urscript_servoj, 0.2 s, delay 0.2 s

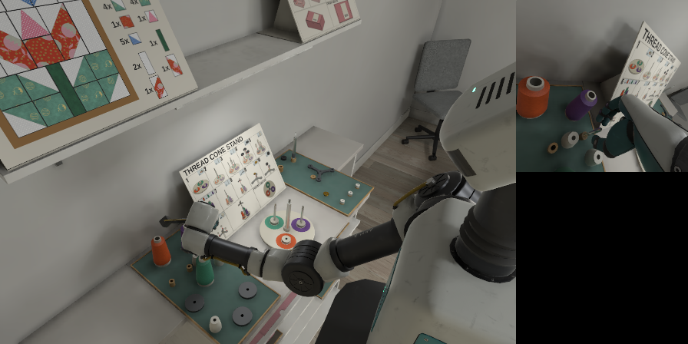R joints 37 -9 51 -41 -70 66, 612 -224 102, 0 0 -100, 60 -80 0, 25, tips 15 27 124, 23 67 125, 7 67 126, -10 40 66, -21 39 59. Torso joints 458. Base. Camera 94 345 941, 39 -69 -61, -87 -49 1
servoj([0.6383, -0.1573, 0.8888, -0.7100, -1.2203, 1.1501])
rq_move(190)
set_thumb([0.015, 0.027, 0.124])
set_index([0.023, 0.067, 0.125])
set_middle([0.007, 0.067, 0.126])
set_ring([-0.010, 0.040, 0.066])
set_little([-0.021, 0.039, 0.059])
set_torso([0.458])
set_base([0.000, 0.000, 0.0000])

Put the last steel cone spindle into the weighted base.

servoj([0.6360, -0.1558, 0.8569, -0.7164, -1.1897, 1.1739])
set_index([0.024, 0.067, 0.125])
set_middle([0.007, 0.066, 0.125])
set_base([0.000, 0.000, -0.0004])
